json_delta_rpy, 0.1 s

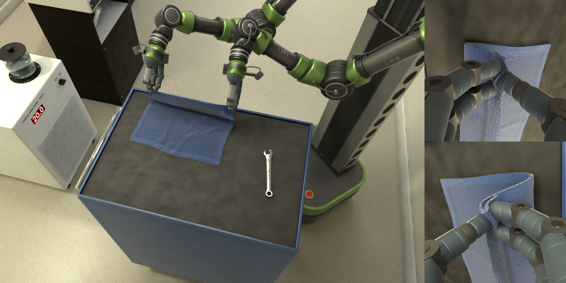R 759 -268 1054, 37 28 -89, -70 -55 -46, 0, tips 0 -11 144, 12 4 144, -12 2 145. L 564 -63 1057, 32 34 -88, 63 62 47, 0, tips 0 10 145, 12 -4 146, -12 -3 146. Camera 974 512 1914, -28 -47 -84, -86 51 0

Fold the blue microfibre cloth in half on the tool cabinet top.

{"right": {"position": {"x": 1.4, "y": 0.7, "z": 0.2}}, "left": {"position": {"x": 0.8, "y": 0.6, "z": -0.3}}}
